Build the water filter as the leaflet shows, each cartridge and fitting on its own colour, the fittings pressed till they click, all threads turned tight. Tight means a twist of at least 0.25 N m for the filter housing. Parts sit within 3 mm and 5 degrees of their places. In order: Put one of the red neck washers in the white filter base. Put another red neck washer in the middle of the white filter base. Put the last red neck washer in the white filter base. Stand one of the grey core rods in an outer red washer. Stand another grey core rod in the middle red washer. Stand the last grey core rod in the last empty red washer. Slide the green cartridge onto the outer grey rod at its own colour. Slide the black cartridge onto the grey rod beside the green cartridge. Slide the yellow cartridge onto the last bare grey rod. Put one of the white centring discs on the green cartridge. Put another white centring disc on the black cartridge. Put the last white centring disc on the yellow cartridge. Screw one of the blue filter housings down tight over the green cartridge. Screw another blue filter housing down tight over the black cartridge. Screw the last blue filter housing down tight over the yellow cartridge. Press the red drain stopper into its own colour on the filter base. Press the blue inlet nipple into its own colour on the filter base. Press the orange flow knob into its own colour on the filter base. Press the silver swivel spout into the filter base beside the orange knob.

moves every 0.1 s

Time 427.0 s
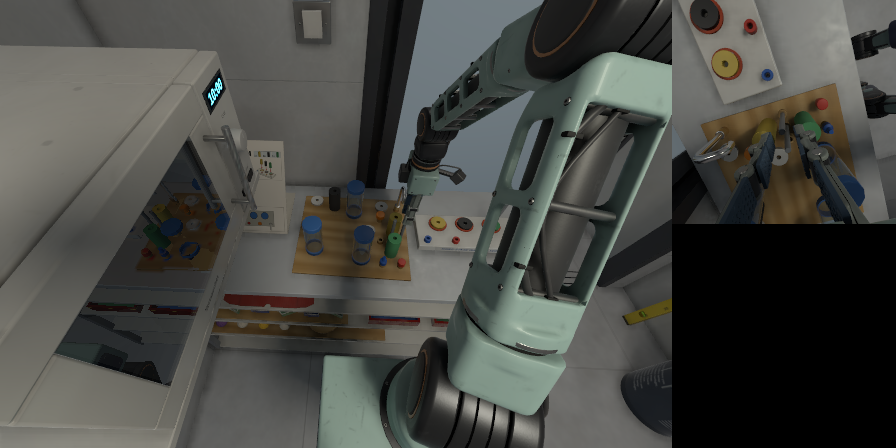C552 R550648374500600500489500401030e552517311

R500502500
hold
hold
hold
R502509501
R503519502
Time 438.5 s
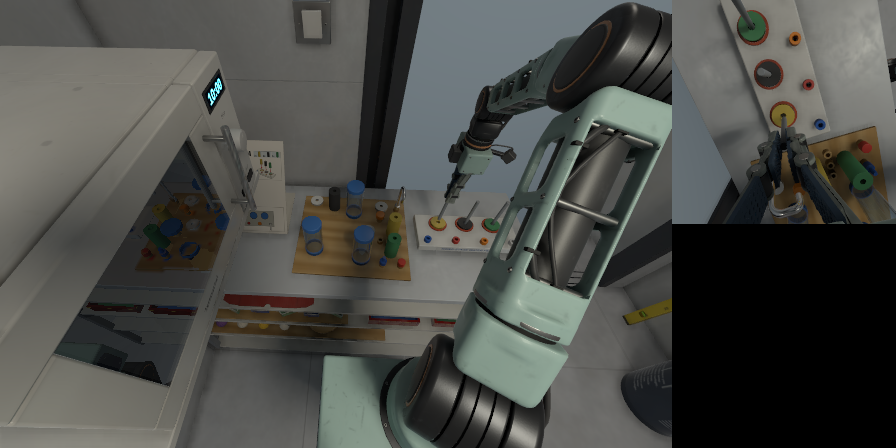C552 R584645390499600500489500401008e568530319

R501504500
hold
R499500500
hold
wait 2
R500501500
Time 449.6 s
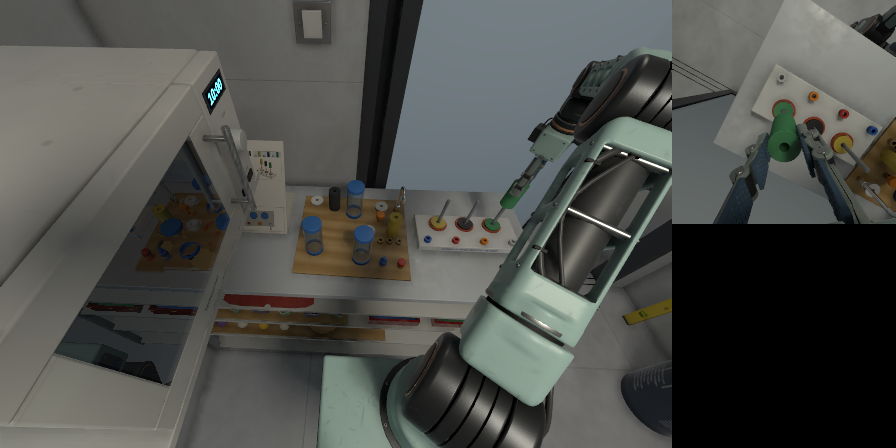C552 R628633387500600500426500433037e581539318

hold
hold
hold
R500501499
R500510499
R500520500
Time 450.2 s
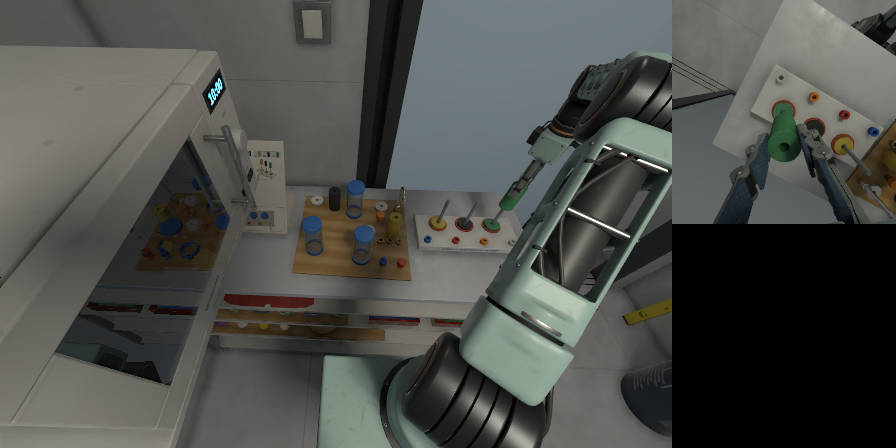C552 R628634387500600500426500433037e582540318

R501527501
R500531500
R500532500
R500533499
R500528500
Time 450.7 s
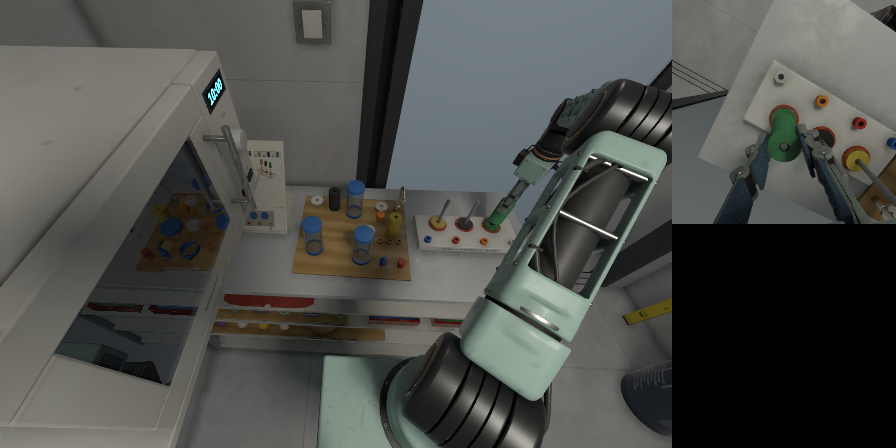C552 R628653387500600500426500433037e584547321

R500521500
R500511500
R500503500
hold
hold
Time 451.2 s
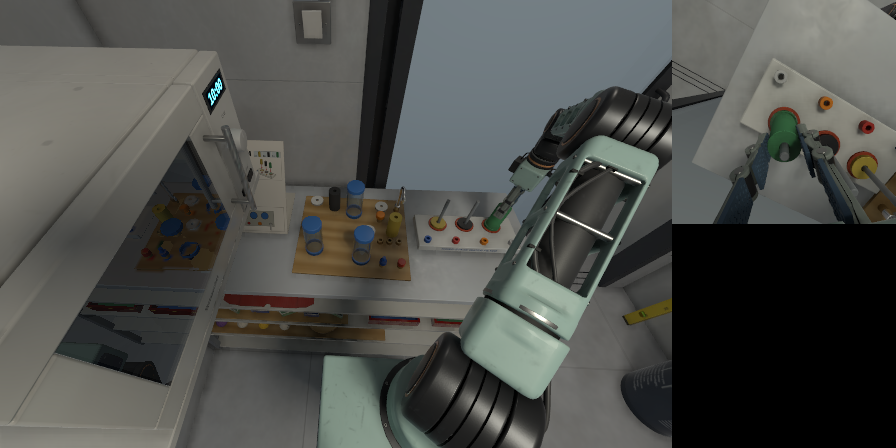C552 R629657387500600500426500433037e585549322

R500500500500500500519
hold
hold
hold
hold
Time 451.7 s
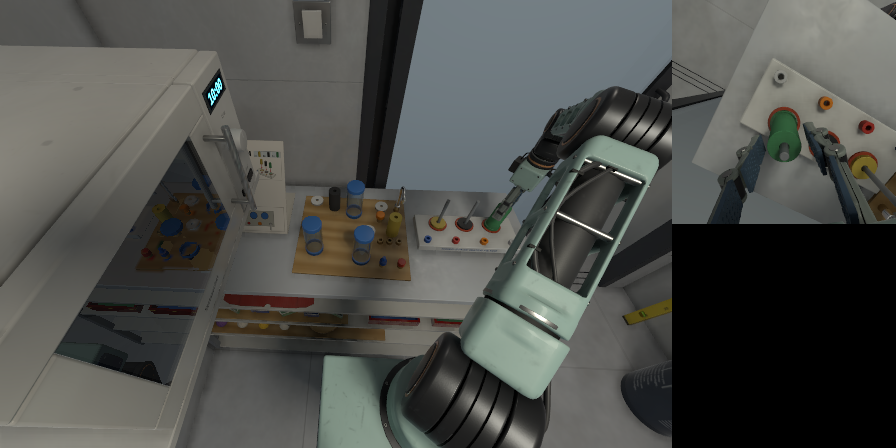C552 R628657387500600500426500433056e585549322

hold
R500494500
R500482500
R498468501
R495457501
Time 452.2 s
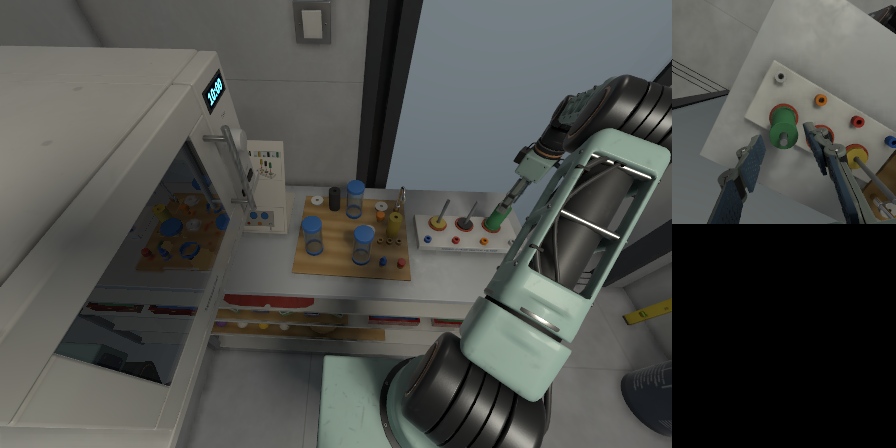C552 R628647387500600501426500433056e584545320

R482457504
R464469507
R449482511
R444493512
R442498511e469486506
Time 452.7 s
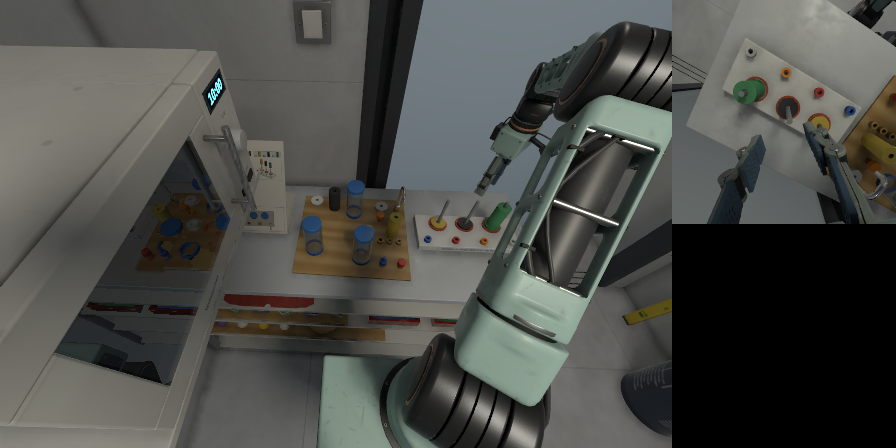C552 R607635392500600501426501433056e572532319

R443500511e470489506
R441500512
R442500512
R442500511
R442500511
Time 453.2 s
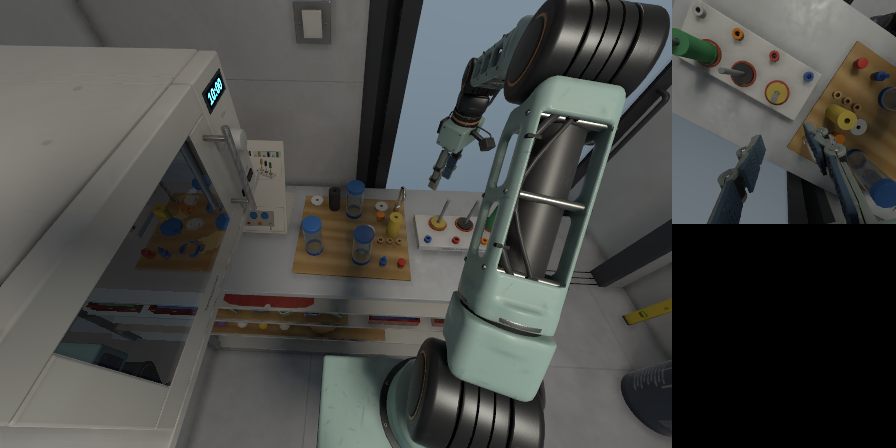C552 R572635398500600500426501433056e556527322

R441499512
R441500511
R442500511
R443500511
R442500512
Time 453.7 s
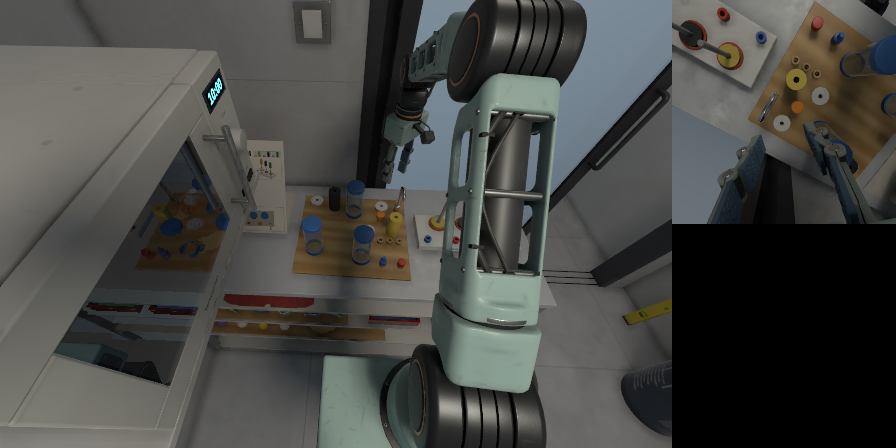C552 R543635404500600500426500433056e542528325

R442500512500500500500
R443500511
R442500511
R444505510
R445513511
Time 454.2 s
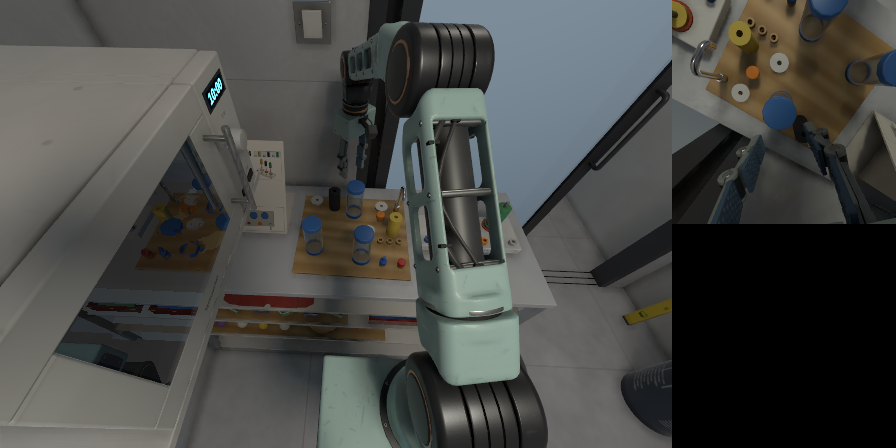C552 R512635411500600500426501433056e527535331

R457527508
R475541505
R492543502
R499536500
R500524499
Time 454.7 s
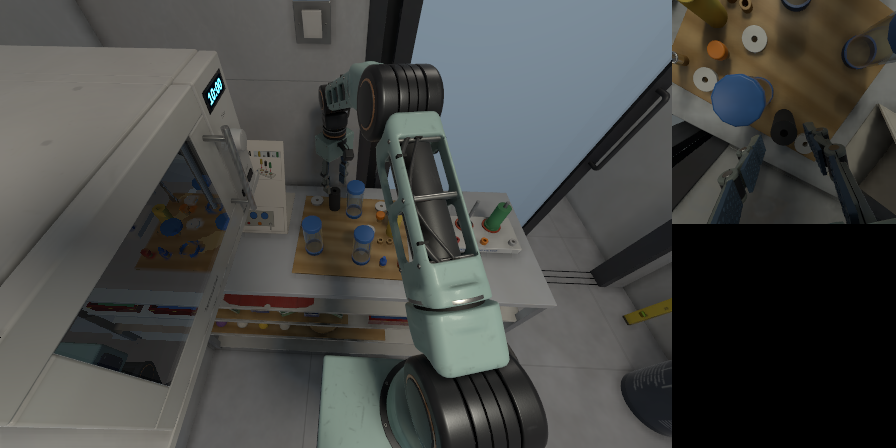C552 R499655413500600500426500433056e520547337

hold
R501501500500500500500
hold
hold
R500510501
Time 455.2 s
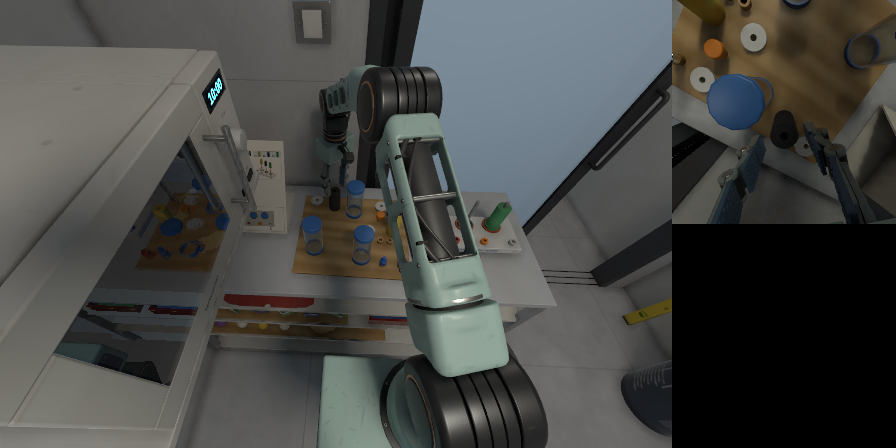C552 R499657413500600500426500433056e520548338

R500520502
R500523502
R500518501
R500510500
hold
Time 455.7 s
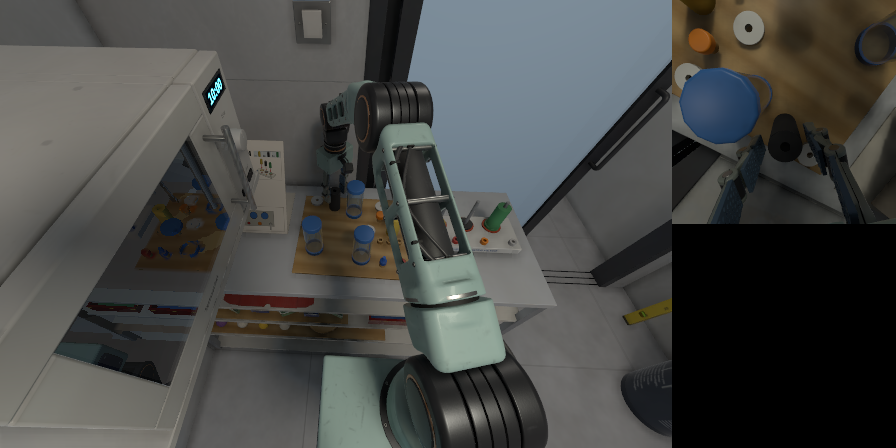C552 R499666414500600500426500433056e519554340

hold
hold
hold
R500500500500500500479
hold
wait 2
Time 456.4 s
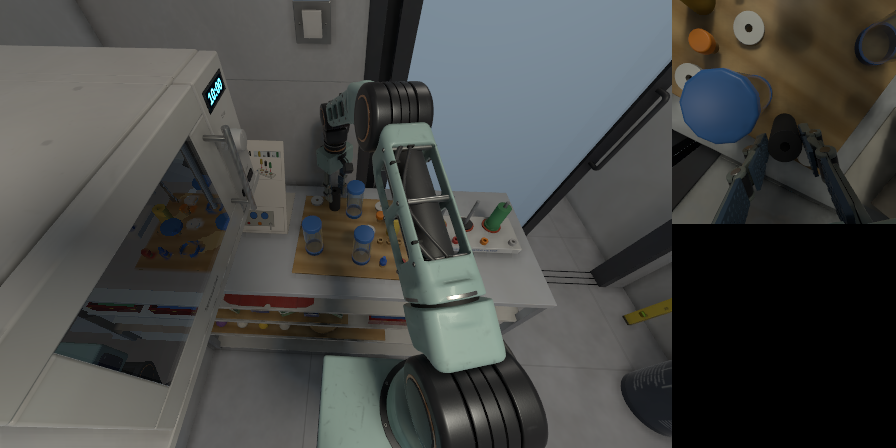C552 R499666414500600500426500433039e519554340

hold
hold
R500498500500500500494
R500489500
R500476500
R500463500
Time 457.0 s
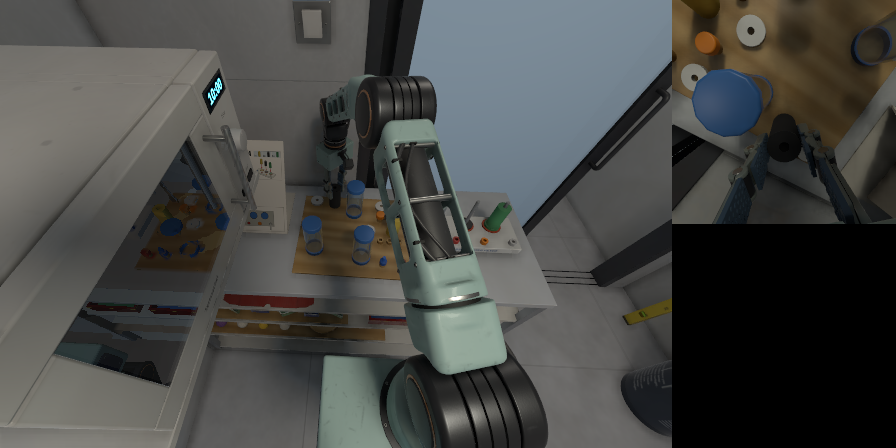C552 R499661414500600500426500433039e519551339

R499454501
R499447501
R500444500
R502444500
R507447499
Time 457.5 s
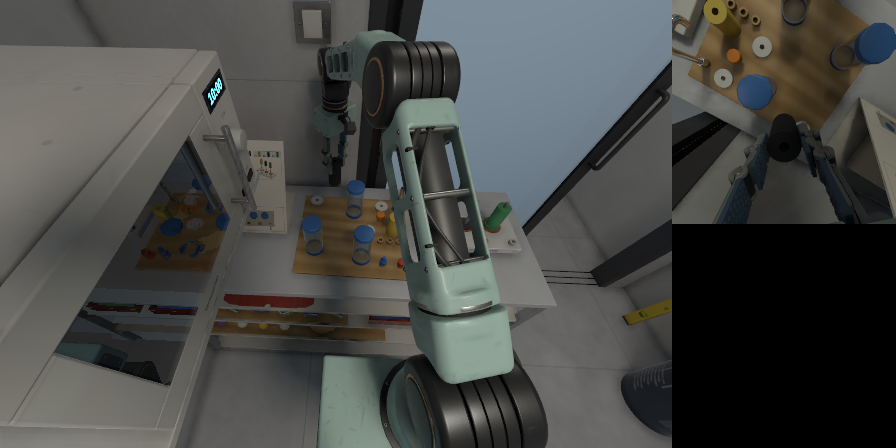C552 R499632414500600501426501433039e521538332

R522457495
R538469491
R551483489
R554495488
R556500487
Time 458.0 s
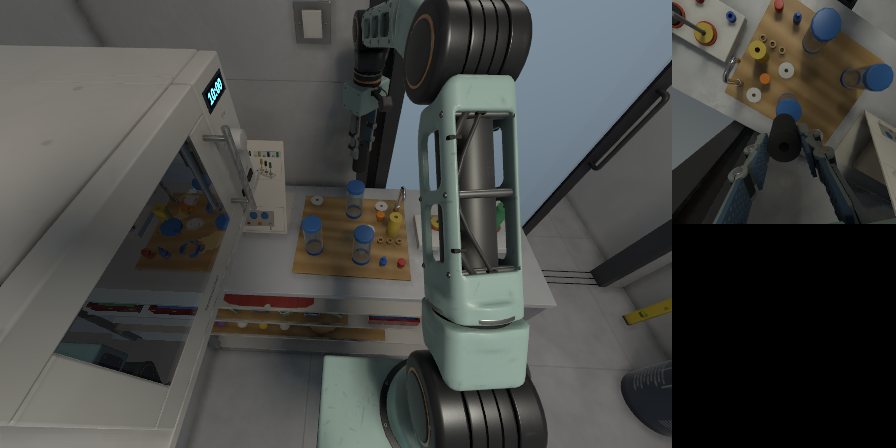C552 R521618409500600500426500433039e532527325

R555500487
R556499487500500500500
R555500487
R555500488
R555500488
